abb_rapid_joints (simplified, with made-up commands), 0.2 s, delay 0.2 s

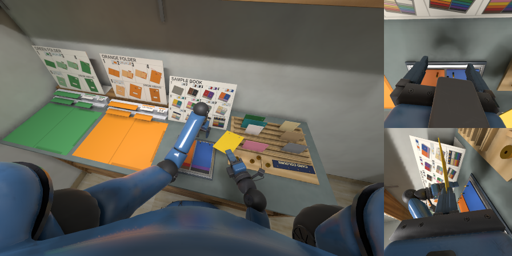R joints 2 -44 143 36 -29 -138, 382 -162 148, 93 25 -25, -19 -25 -95, 1. L joints -27 29 87 -2 -112 6, 550 -18 63, 8 -1 -100, -36 -93 -2, 94. Torso joints 655. Base. Camera 103 4 731, 58 3 -81, 6 -100 0
T_ROB_R: MoveAbsJ [1.7,-44.2,142.8,35.9,-28.6,-138.0], v10, fine, tool0;
T_ROB_R: g_MoveTo 1.4;
T_ROB_L: MoveAbsJ [-27.1,28.8,87.3,-1.6,-111.8,5.6], v10, fine, tool0;
T_ROB_L: g_MoveTo 94.0;
Set_torso [654.8];
Set_base [0.0,0.0,0.0];

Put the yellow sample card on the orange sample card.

T_ROB_R: MoveAbsJ [-15.0,-45.5,137.6,48.5,-22.4,-136.1], v400, fine, tool0;
T_ROB_R: g_MoveTo 0.4;
T_ROB_L: MoveAbsJ [-27.0,28.8,87.2,-1.6,-111.7,5.5], v10, fine, tool0;
